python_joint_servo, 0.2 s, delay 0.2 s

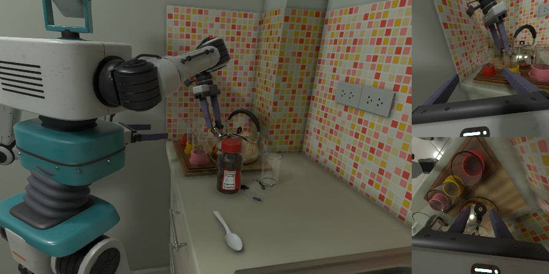R joints 104 7 -115 53 -77 94 -43, 581 -166 131, -4 -31 -95, 99 -11 0, 57. L joints -6 26 -49 131 134 42 55, 436 26 99, 92 -36 -13, -37 -93 -1, 128. Torso joints 386. Base. Camera -403 -654 437, 84 45 -32, 48 -87 5
right.servo_j([1.811, 0.130, -2.004, 0.923, -1.352, 1.648, -0.746])
right.gripper.move(0.057)
left.servo_j([-0.103, 0.452, -0.863, 2.282, 2.330, 0.738, 0.968])
left.gripper.move(0.128)
torso.move(0.386)
base.move(0.000, 0.000, 0.000)

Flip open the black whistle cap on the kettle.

right.servo_j([1.781, 0.152, -2.016, 0.952, -1.371, 1.610, -0.734])
